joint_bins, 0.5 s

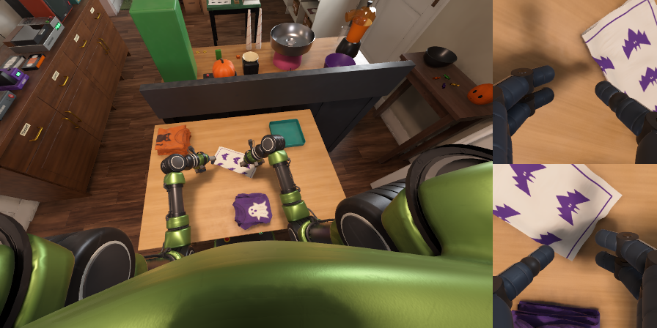R joints -9 -4 113 39 -96 97, 457 -91 100, 18 1 -98, 14 -99 1, 38, tips 0 -28 145, 12 27 147, -12 27 147. L joints 1 -8 113 45 -76 107, 487 137 91, 25 -12 -96, 35 -91 21, 38, tips 0 28 146, 12 -27 147, -12 -27 147. Torso joints 677. Base. Camera 94 -9 862, 43 -6 -90, -15 -99 0

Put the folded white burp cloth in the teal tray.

152 147 110 131 136 169 80 128 128 128 128 128 128 128 128 128 131 133 128 130 102 106 79 128 128 128 128 128 128 128 128 128 128 128 128 128
